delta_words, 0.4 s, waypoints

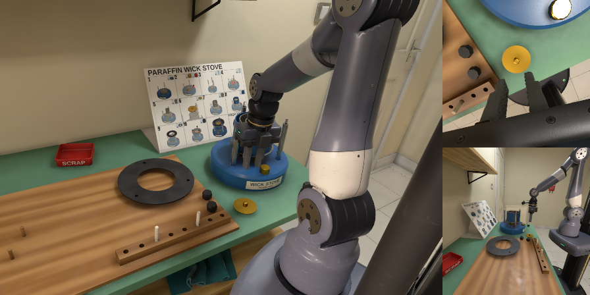R 137 495 755, -1 100 1, 93 0 36, 26. Base. Camera 650, 5 51 86, 99 -10 0

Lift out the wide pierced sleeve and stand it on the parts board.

R right 7 up 67 away 57 cw 4 open 41
